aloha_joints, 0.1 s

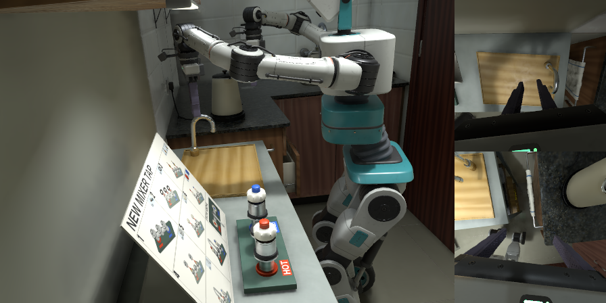R joints 121 53 -98 109 -67 100 -123, 400 -241 1070, 0 0 -100, 0 -100 0, 128. L joints 101 18 -82 62 94 -105 68, 563 128 1042, -1 0 -100, 39 -92 0, 35. Torso joints 341. Base. Camera 188 1274 1367, 22 -90 -37, -98 -20 -9
[1.754, 0.314, -1.428, 1.075, 1.639, -1.835, 1.186, 0.28, 2.115, 0.925, -1.704, 1.905, -1.163, 1.750, -2.146, 1.00, 0.341, 0.000, 0.000, 0.000]

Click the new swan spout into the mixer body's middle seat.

[1.764, 0.119, -1.434, 0.802, 1.597, -1.817, 1.014, 0.28, 2.115, 0.925, -1.704, 1.905, -1.162, 1.750, -2.146, 1.00, 0.340, 0.000, 0.000, 0.000]
